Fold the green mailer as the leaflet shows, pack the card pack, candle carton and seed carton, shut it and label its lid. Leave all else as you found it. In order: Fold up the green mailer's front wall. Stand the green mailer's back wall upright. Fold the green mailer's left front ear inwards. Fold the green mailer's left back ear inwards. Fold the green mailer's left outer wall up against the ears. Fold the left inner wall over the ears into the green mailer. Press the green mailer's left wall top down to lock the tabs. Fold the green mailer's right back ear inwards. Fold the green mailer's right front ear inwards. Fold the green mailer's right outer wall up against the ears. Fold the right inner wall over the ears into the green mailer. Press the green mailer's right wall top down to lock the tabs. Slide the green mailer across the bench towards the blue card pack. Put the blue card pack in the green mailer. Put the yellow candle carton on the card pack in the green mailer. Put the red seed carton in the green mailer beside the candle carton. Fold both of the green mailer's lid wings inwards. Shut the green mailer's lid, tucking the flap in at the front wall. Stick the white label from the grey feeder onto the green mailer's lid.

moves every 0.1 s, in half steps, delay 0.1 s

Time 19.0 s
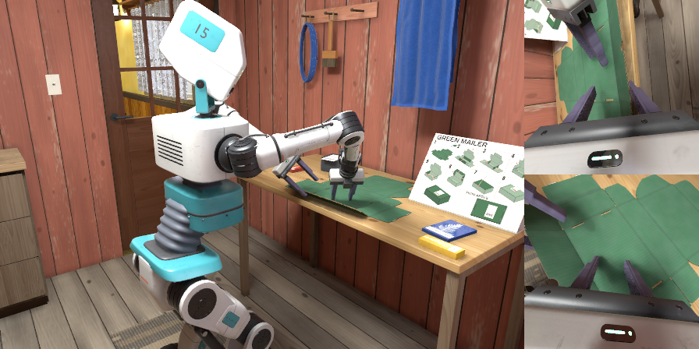C517 R581649641502581559600500497060e560556540 L551640649569572502438561451076e447556683

L493514496501500498460
L491514495e497508503
L494508498500502500460e497502501
L501502503500500500460
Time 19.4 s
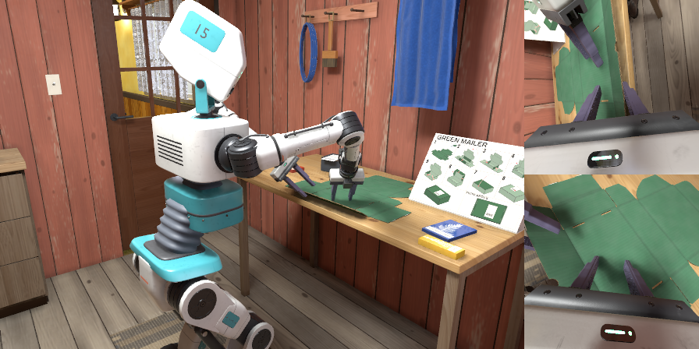C517 R581649641502581559600500497059e560556540 L548643648570572501438561452033e446558684

R494518494 L505498504500500500467
hold
hold
R495488496e501496492
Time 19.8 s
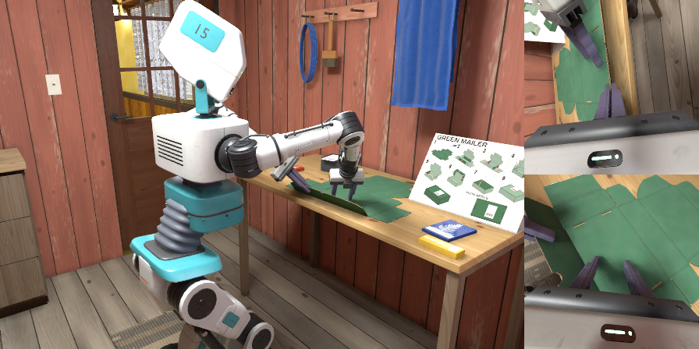C517 R581649641502581559600500497060e560556540 L549642648570571501438562452003e446558684

R497456495e504492476
R508418488501494503500e509492454
R513408466504488508500 L494502498
R519414443507478511500 L473502491494500504500
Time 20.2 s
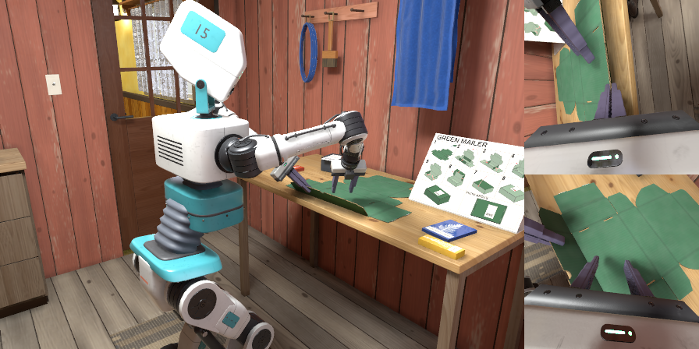C517 R582635637497581559600502502060e562555530 L549642648570571502438562452002e446559684

R518424426508470513500 L449502483493502508500e472486510
R518428418510468516500 L435500479491504508500e465480510
R517428417511468516500 L432502476491504510500e463482511
R517428415511466516500 L432504476492504510500e463494511
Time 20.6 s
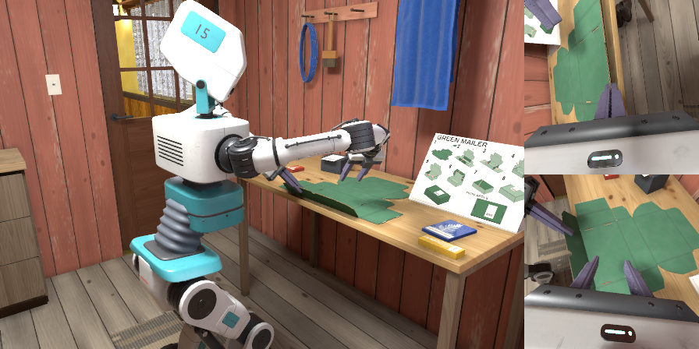C517 R586618620476575561596511524060e563559515 L536642644567574497434558452003e438556686

R518430413510466516500 L435508474493504508500e456516517
R519430416510466516500 L445520476495502503500
R517432421510468516500 L456536475498502499500
R513446435508474513500 L473556481500500500500e487568513
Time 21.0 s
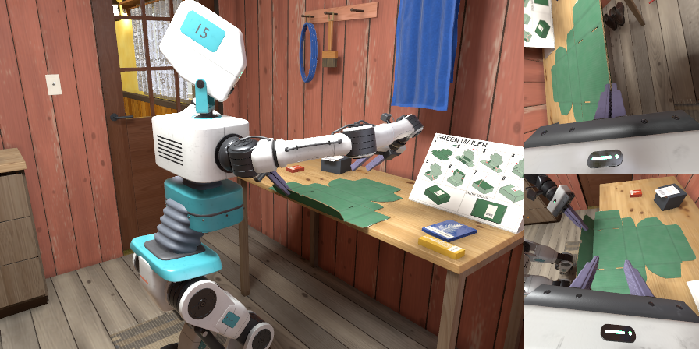C517 R590603601453567558586519548060e564560515 L525643639569573497434560454003e431563690

R509460453505480510500 L492570493498500499500e496578507
R506478477 L515568513499500497500
R499496497 L530556523499500497500e508548496
R484518518499498502500 L537540527501500498500e508542494
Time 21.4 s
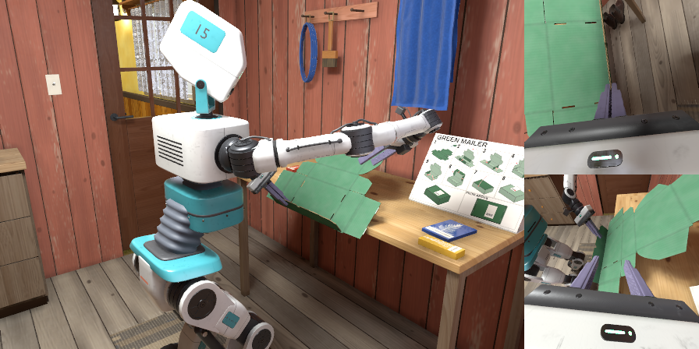C517 R591597595445563555580521555060e564560520 L526656640570571497436561455003e431576690

R470538532 L539528529
R459550543 L527514519501500498500
R453554546 L512504508
R453554548
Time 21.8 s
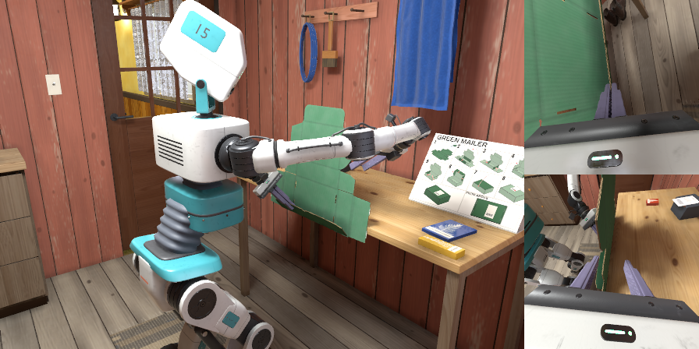C517 R583607603444563555580522556060e564564517 L531660644570571498436562455002e432580690

R453554548
R453556548e501510504
R455554546
R461546542
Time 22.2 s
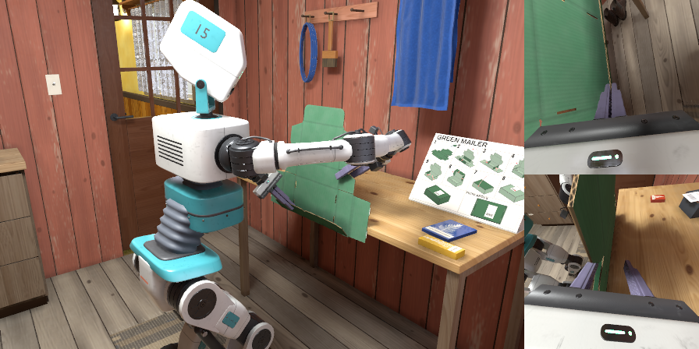C517 R573619614444563555580522556060e564567518 L531660644570571498436562455002e432580690

R469538532
R482520517
hold
hold
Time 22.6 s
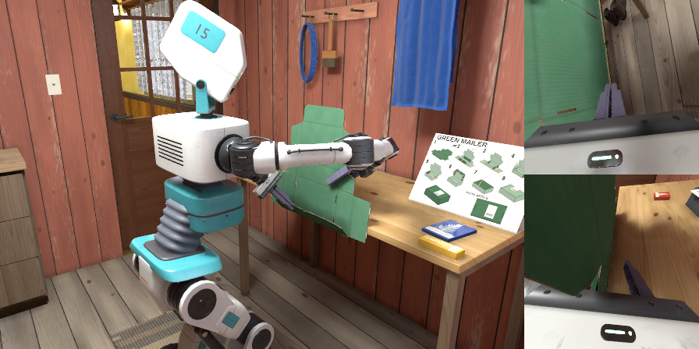C517 R568624618445563555580522556060e565569520 L531660644570571498436562455002e432580690

hold
R500500500500500500460
R500500500500500500460
R500500500500500500460
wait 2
R502500501500500500460
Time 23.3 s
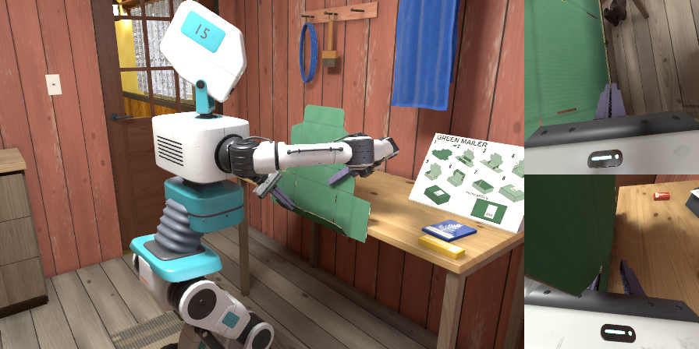C517 R568624618444563555580522556021e565569519 L531660643570571497436562455002e432580690

hold
R502502501
hold
hold
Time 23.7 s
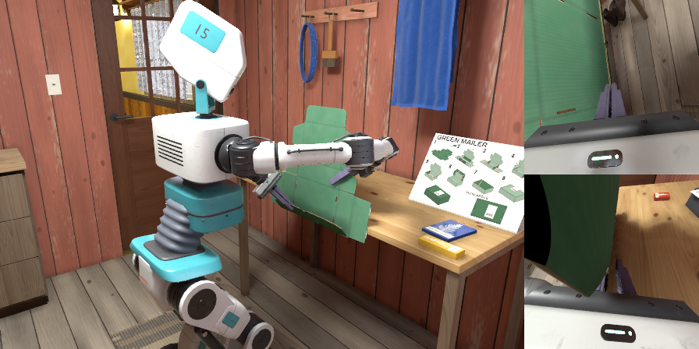C517 R568624618444563554580522556003e565569519 L530660643570572497435561454002e432580690

hold
hold
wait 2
R510500508504500493500 L507494504500500500500
R517498512508500488500 L500488500497500503500
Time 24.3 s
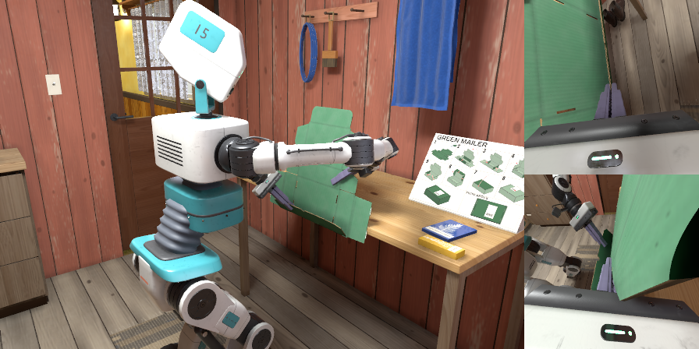C517 R568624618445563555580522556003e565569519 L530659643569572497435561454002e432579690

R524500516508500488500 L497482497496500505500
R531502521507500492500 L493476496496500505500
R536510524504500493500 L491474495494500506500
R537516527505500491500 L491472495493500508500
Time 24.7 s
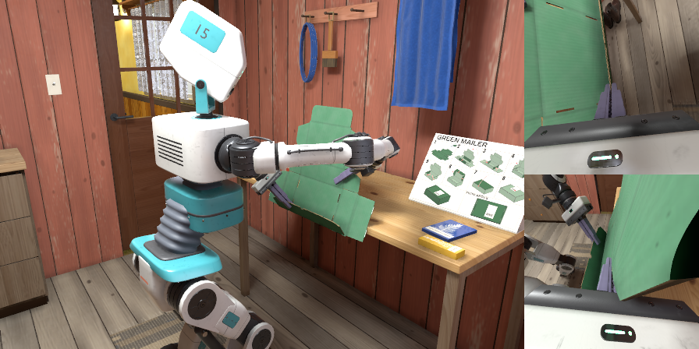C517 R573624621447563557581516557003e565570524 L528656641565576494431555452002e432573690

R538524525506502489500 L496470494492500510500
R538528525506502489500 L499468497490500511500
R536536526506500489500 L500468500490500511500
R536540526503500490500 L504470501491498510500e507454492
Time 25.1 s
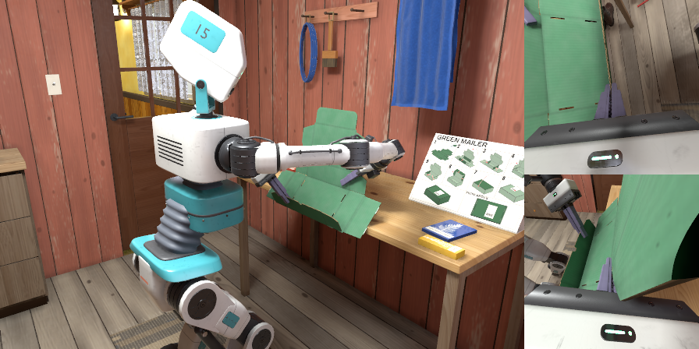C517 R580628626450563560581510557003e564575533 L526650640557582488426544449002e433563689

R531546521503502490500 L507474504493498508500e507462492
R527550519505502491500 L511476506493500508500
R524552516505502491500 L514478509493500508500
R518550514502500492500 L514484509493498508500
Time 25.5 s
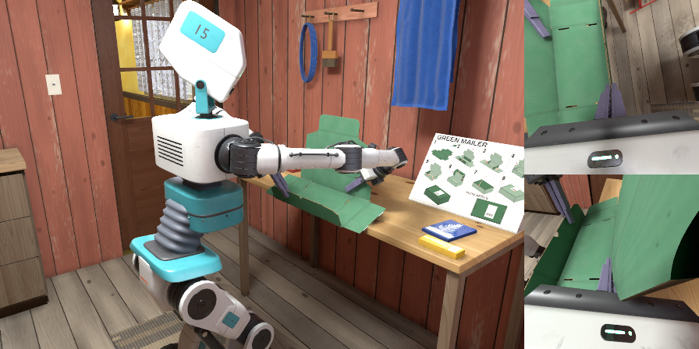C517 R586638630453564562582504557003e561582543 L526644641549585483423534446002e435555687

R513548511502502492500 L514490509496498505500
R508544507 L512494508496498505500
R504530506
R503514505499500497500
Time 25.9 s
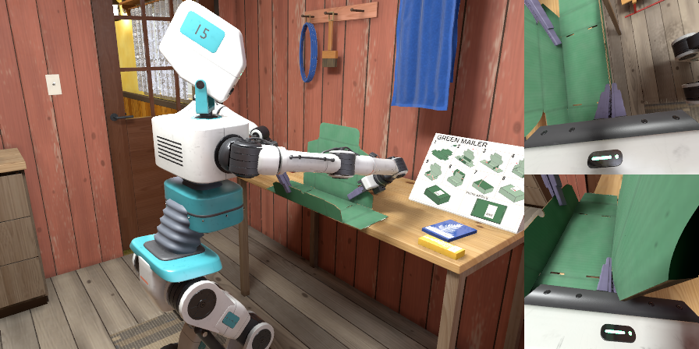C517 R588646632456564563582500557003e558587548 L528640642544587479421527445002e436555687

hold
hold
L502502501500500500500
R501508503
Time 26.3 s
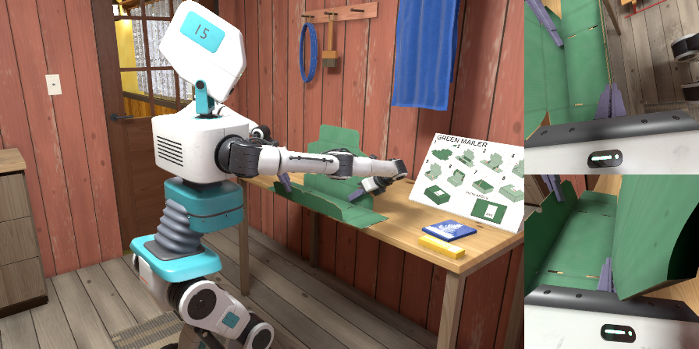C517 R589646632456564563582500557003e558587548 L528640642544587479421527445002e435555687

hold
hold
L500500500
hold
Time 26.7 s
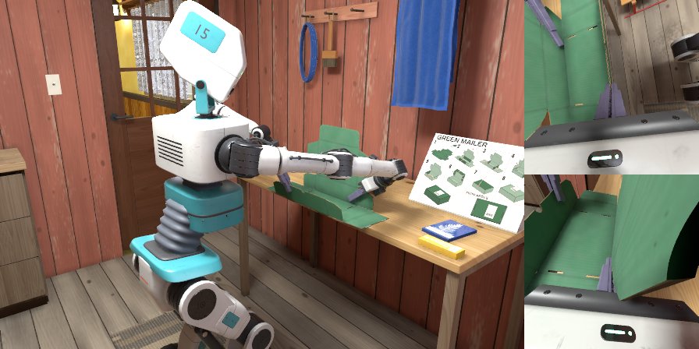C517 R589646632456564563582500557003e558587549 L528640642544587479421527445002e435555687

hold
hold
R499508502 L502500501500500500540
R500516500 L502500501500500500540
R499524497 L500502506499500502540
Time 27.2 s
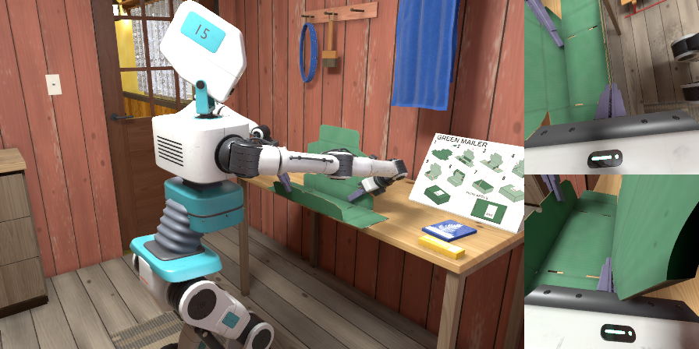C517 R589646632456564563582500557003e558587549 L528640642544587479421527445002e435555687

R497532495 L490510530493500508540
R496540492 L478520560488498517540
L470522579484500522521
R496542492 L469520582484500524500
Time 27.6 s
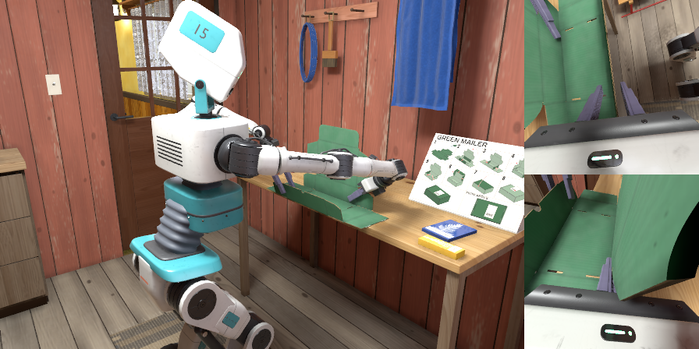C517 R588646632456564564582499557003e558587548 L524642650537589474420517443044e431560689

L485516577485500520500
L512512567489500515500
L543508550495500509500
L565504532499500504500
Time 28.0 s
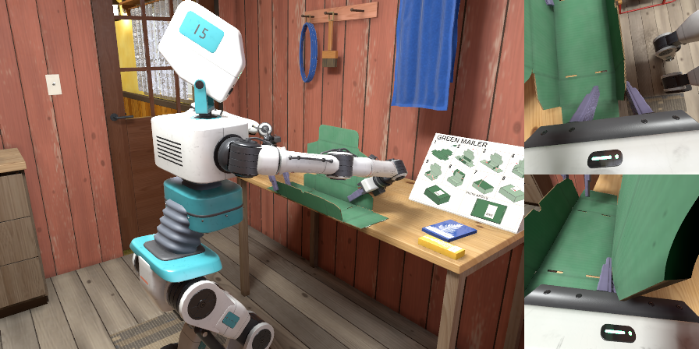C517 R589646632457564564582499557003e558587547 L523645666525590465418500442060e436566689

L575506508
L578506486
L569504464e561498469
L553502448e544490474
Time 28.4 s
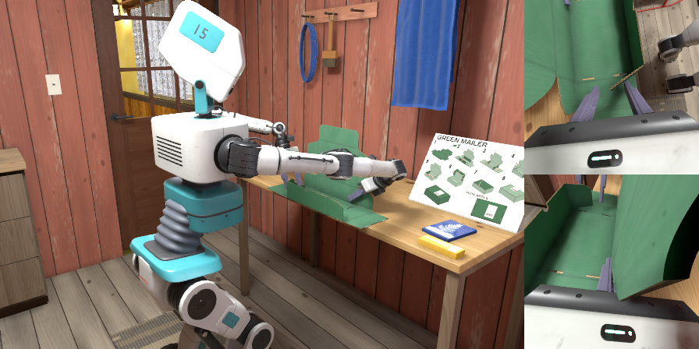C517 R589646632457564564582499557003e558587547 L538645665524590464418499443060e451568683

L528502440
L505502441
L487502449
L480498464
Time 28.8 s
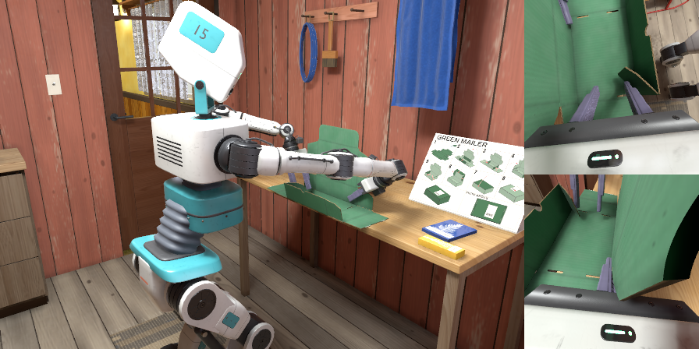C517 R589646632457564564582499557003e558587547 L542645653524590465418500442060e453565681

L491474495
L504450527
L514436555501500498500
L518442575504500493500
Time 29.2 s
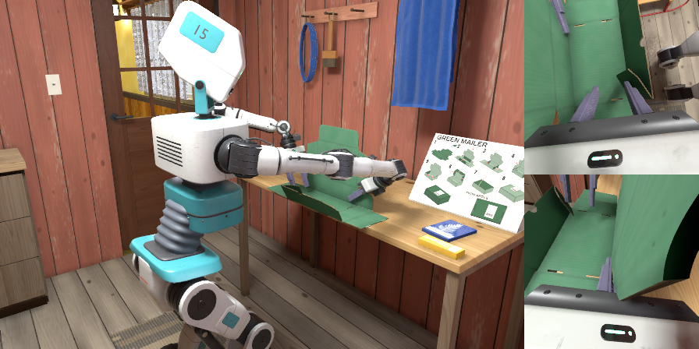C517 R588646632457564564582499557002e558587547 L540637654525590465418500442060e450561682

L520468599511500487500
L520500614515500480500
L519524616516500478500
L520536601515500480500e484524511
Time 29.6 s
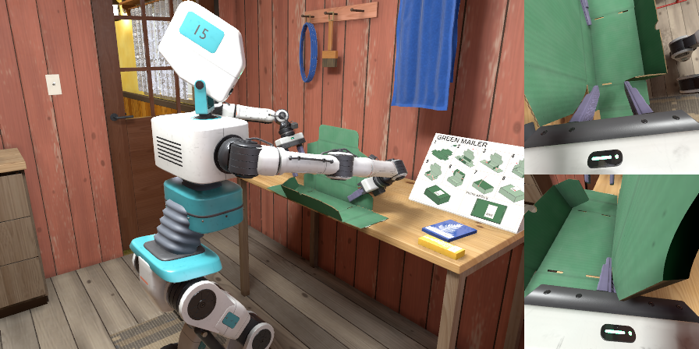C517 R588646632457564564582499557002e558587547 L543631675536589473419515443060e445564685

L519562552511500487500e496526505
L511578504
L490560467
L471528448
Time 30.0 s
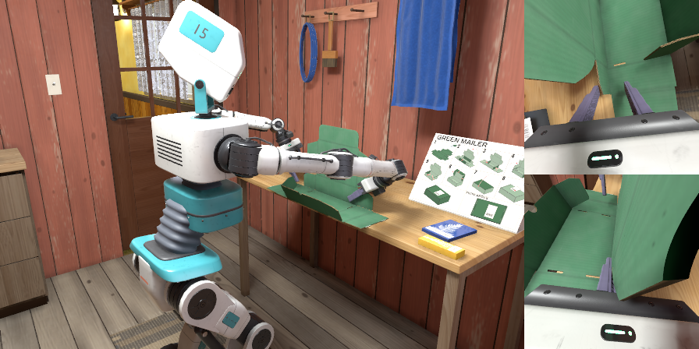C517 R589646632457564564582499557003e558587548 L545644683543587478421525444060e444569686

L471510436
L486506428
L511504428
L531504432
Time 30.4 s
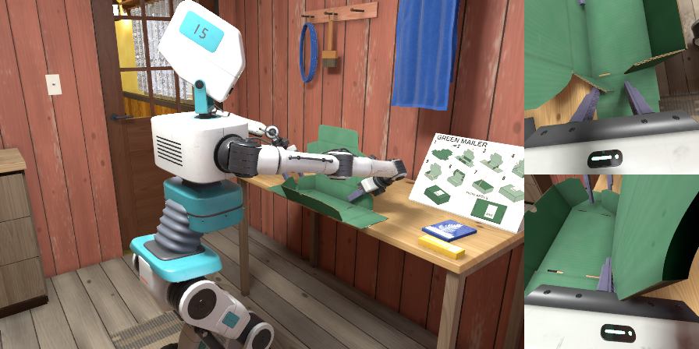C517 R588646632456564564582498558003e558587548 L541645669544587479421526444060e441565687

L546504448
L555504466
L556502484
L548500501
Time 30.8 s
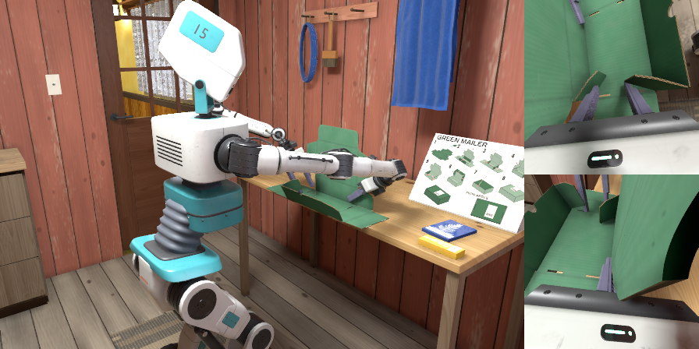C517 R588646632456564564582498557003e558587548 L550646659543588478421525444060e451566682

L523482507497500501500
L493462508493500502500
L478442510491500503500
L472436508491502503500e473468512
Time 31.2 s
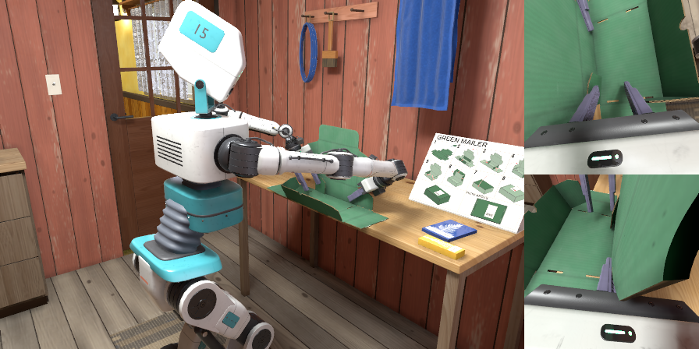C517 R589646632457563564582499557003e558587548 L552639660542587475421522443059e450564682

L477444505492502504500
L484462505492502504500
L492482504
hold
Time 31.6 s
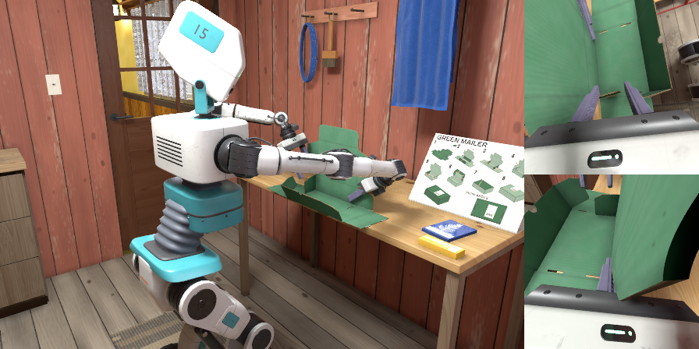C517 R589646632457564564582499557003e558587547 L547628661540587470420518443060e446560684

hold
L504504501
hold
hold
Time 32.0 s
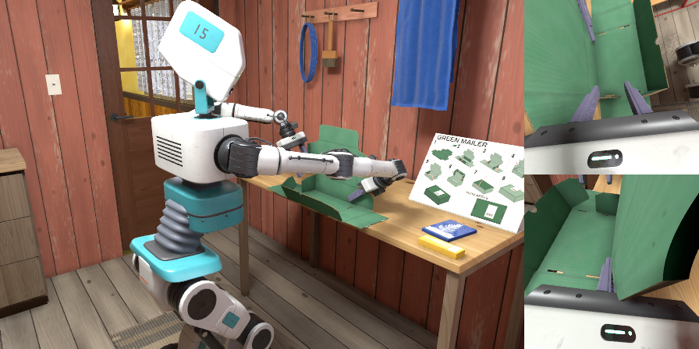C517 R589646632457564564582499557002e558587547 L547628661540587470419517443060e446560684

hold
hold
L508506502
hold
L506506502
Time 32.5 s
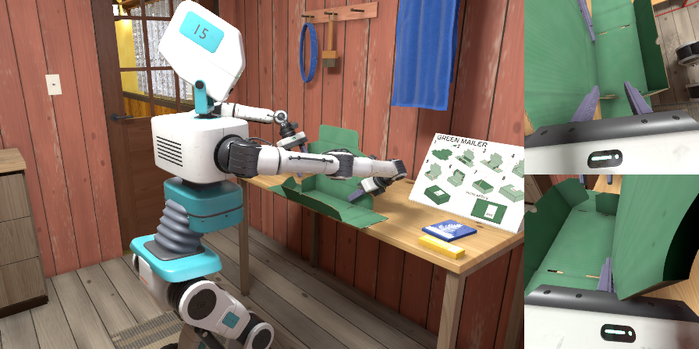C517 R589646632457564564582499557002e558587547 L547628661540587470419517443060e447560684

hold
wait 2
L470506501496494501540
L432508501489486501540
L403508502484482499540
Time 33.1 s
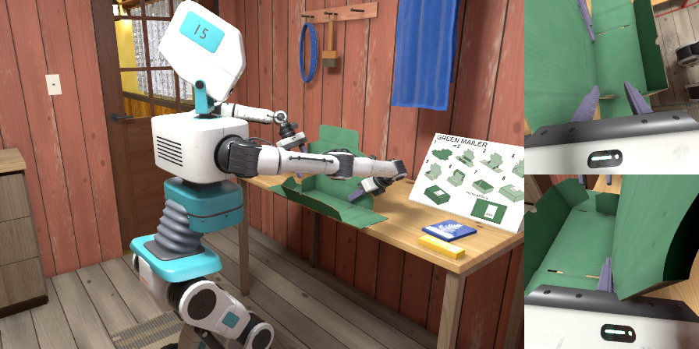C517 R589646632456563564582499557003e558587547 L543628661541586469421516440063e438560687

L387510499480480498540
L380512499480480498520
L378510500479480499500e359520507
L380510499479480499500e358522491
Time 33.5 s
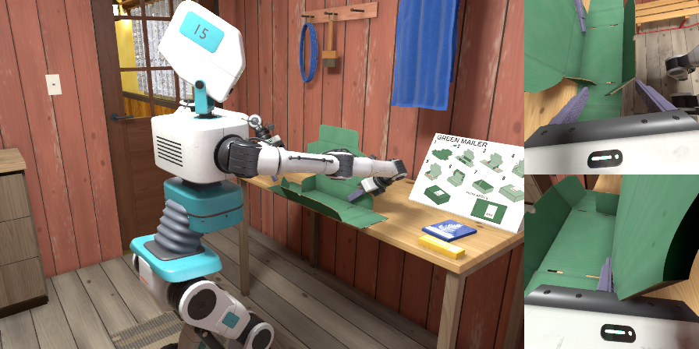C517 R589646632457564564582499557002e558587548 L517630661548580465432509427116e408563692

L389516497480478498500
L430542490483476494500
L475570481485474493500
L510582476490472492500
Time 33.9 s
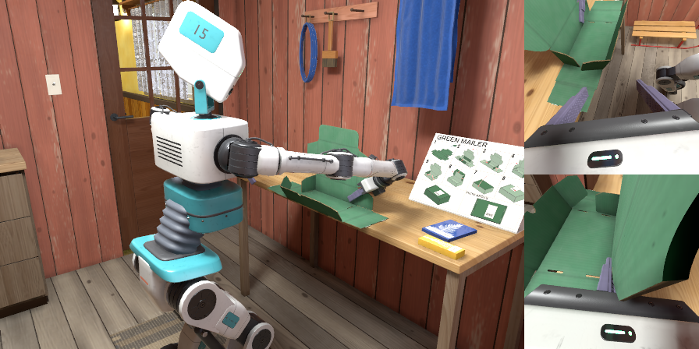C517 R589646632457564564582499557003e558587547 L498636659559573464447502415116e385570687

L526580477492474491500
L532568479494480492500
Re496516499 L532556481497484495500e539528511
L536544480499486497500e537540508
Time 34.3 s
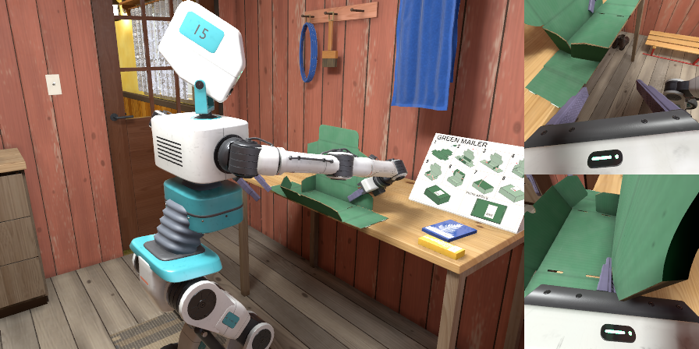C517 R589646632457564564582499557002e558587547 L503651654569567472462500407116e392575690

L543534485498488499500e538546506
L548530488500490500500
L548530488500490500500
L540514488500492500500
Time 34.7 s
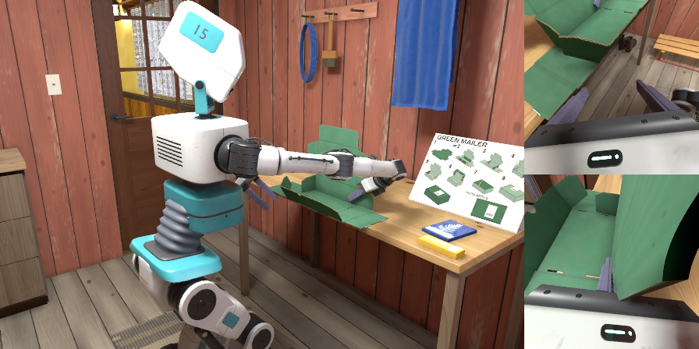C517 R589646632457564564582499557002e558587547 L511658650572566477470500405116e401585691

L526496492
L512478496500504500500
L501464496500512500500
L497464497499520502500
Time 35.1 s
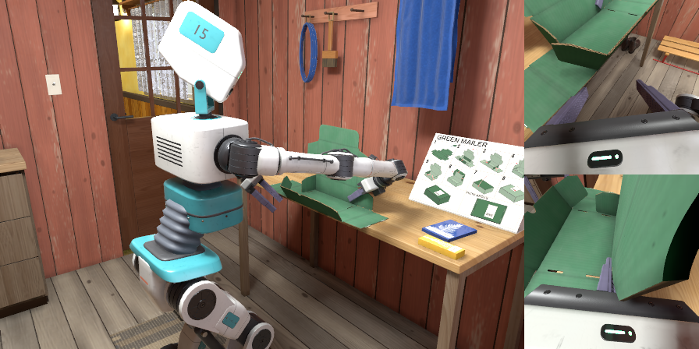C517 R589646632457563564582499557003e558587547 L515656648572566478470500404116e403583691

L499470504501524503500
L503472509504524501500
L507472511504526501500e506476502
L511468516503534503500e506506500
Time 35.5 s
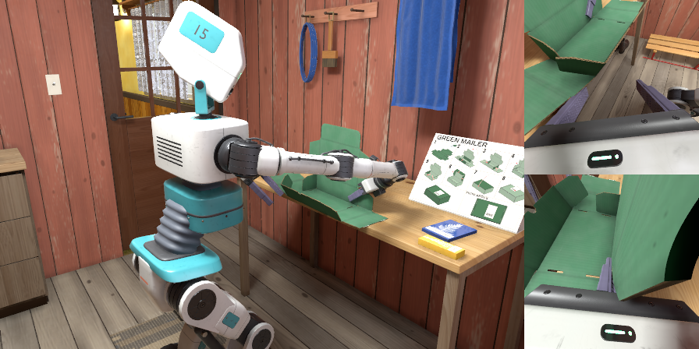C517 R589646632457562566583500555003e558587547 L514650649566568467456499410115e404574692

L517462520503540503500
L524456516505542504500
L532454511505540504500
L544456502506532502500
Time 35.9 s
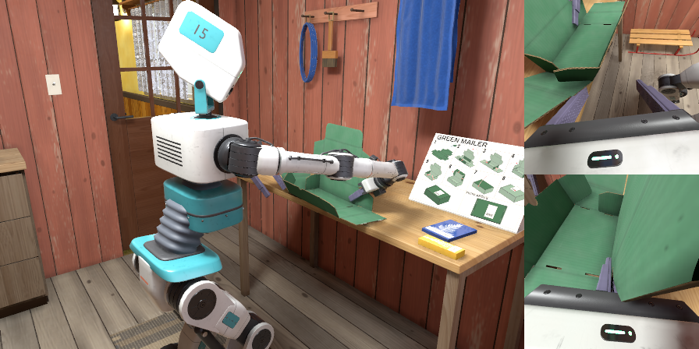C517 R590646632458562566584500554004e558587547 L515643653551572454434498425115e410575692

L550460495511524497500
L532470498523512487500
L521472501535500469500
L513472500542496463500
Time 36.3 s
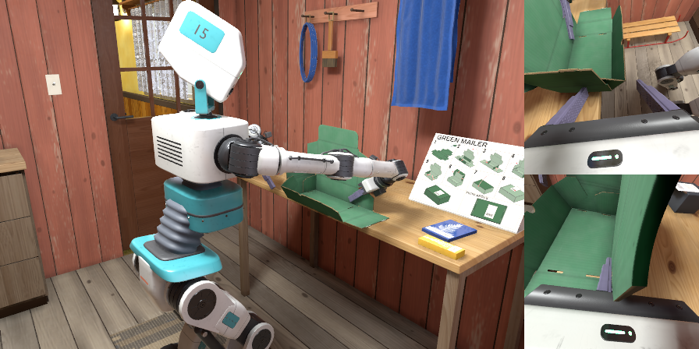C517 R589646631457564564582499557003e558587547 L523635653550575457426512434116e414571692

L516472497542496463500
R492540498 L530480491536502474500
L544490489529506488500
L552500496520506502500
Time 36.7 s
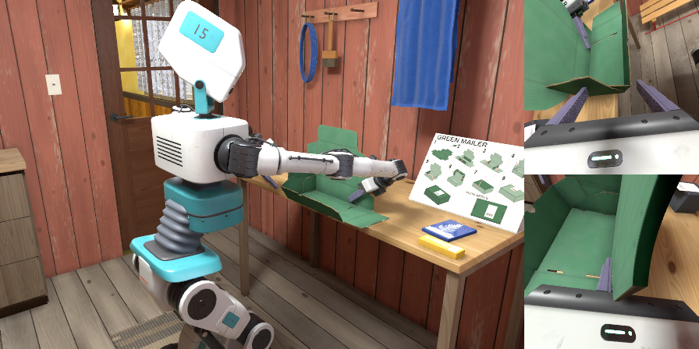C517 R589646631457564564582499557003e558587547 L527629652568570479433547443116e415566692

L556506503511506512500e575476491
L556512503504502520500
L552518500501498528500
L546526496500496540500
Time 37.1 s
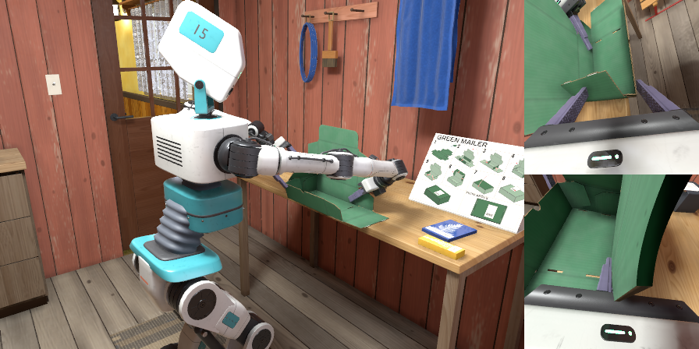C517 R589646631457564564583499556003e558587547 L537630651559579483427544448116e432562689

L536530493496492549500
L528530492498492556500
L519532494502494558500
L512540496512496552500
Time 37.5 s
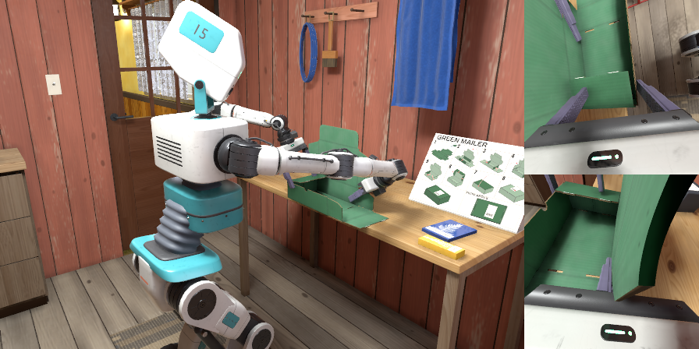C517 R589646631458564564583499556003e558587547 L544634650527595485418515444116e457559677

L507550498522496543500
L501554503522498530500
L501556504518498516500
L498554508513498511500
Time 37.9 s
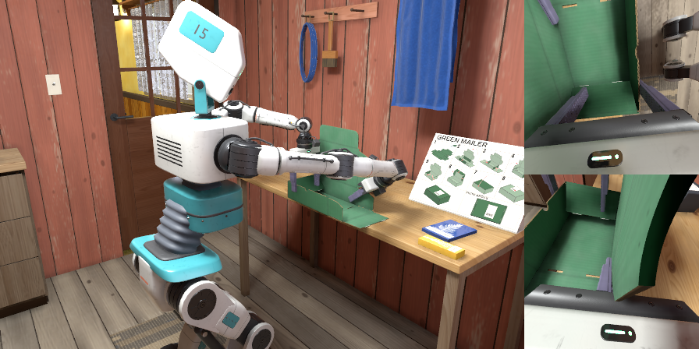C517 R589646631457564564583499556003e558587547 L545643649500600499418500443116e473563663

L497546510508498507500
L493530515505500504500
L489516522
R493540496 L487508527
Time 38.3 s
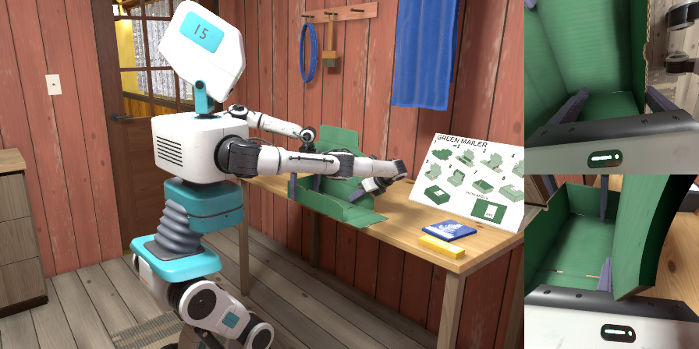C517 R589646631457564564583499556003e558587547 L543650651497600504418500443116e474565663

R494540492 L484506530501498503500
R496540488 L481508538
R499540485 L477510543503494505500
R499540483 L476512543
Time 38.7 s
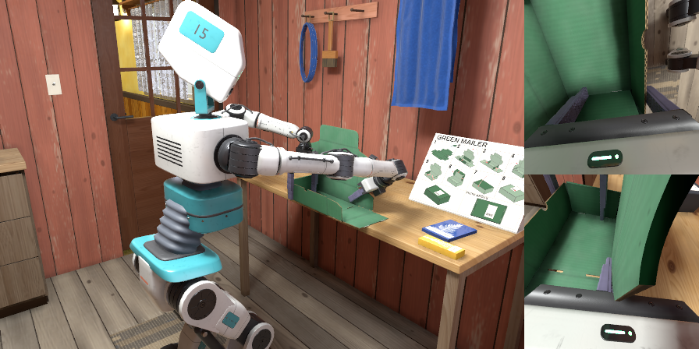C517 R589646632458564564583499555003e558587547 L541650654499600503416501446116e470564667

R500540481 L476512541
L486508529504492506500
hold
R501540479 L487508527
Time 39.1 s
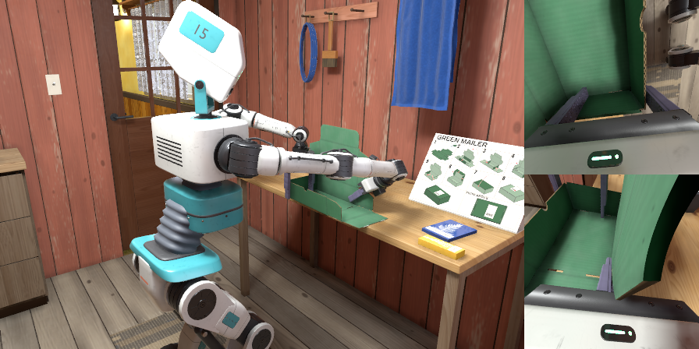C517 R589646632457564564583500556003e558587548 L539650657499600504415501447116e469564668

hold
L489508526
R500540481 L495506515
R497540484 L503504503504488508500
